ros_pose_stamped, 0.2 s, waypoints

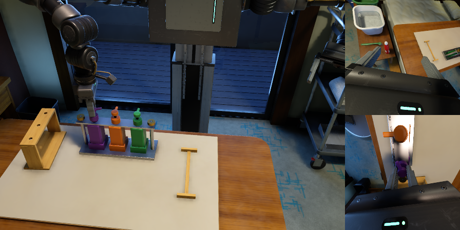R 482 -317 184, 0 0 -100, 98 20 0, 22. L 480 428 347, 69 -34 -64, -42 -91 3, 110. Base. Camera 1289 56 820, -79 -9 -61, -12 99 1
right_pose: {position: {x: 0.4822, y: -0.3166, z: 0.1840}, orientation: {x: -0.632, y: -0.775, z: 0.003, w: 0.000}}
right_gripper: {position: 0.0224}
left_pose: {position: {x: 0.4796, y: 0.4284, z: 0.3467}, orientation: {x: 0.885, y: -0.190, z: 0.413, w: 0.104}}
left_gripper: {position: 0.1100}
base: {forward: 0.0000, left: 0.0000, turn_left: 0.000}

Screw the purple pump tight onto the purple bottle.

right_pose: {position: {x: 0.4823, y: -0.3164, z: 0.1840}, orientation: {x: -0.808, y: -0.589, z: -0.001, w: -0.002}}
right_gripper: {position: 0.0144}
left_pose: {position: {x: 0.4796, y: 0.4285, z: 0.3468}, orientation: {x: 0.884, y: -0.190, z: 0.413, w: 0.104}}
base: {forward: -0.0001, left: 0.0000, turn_left: 0.000}
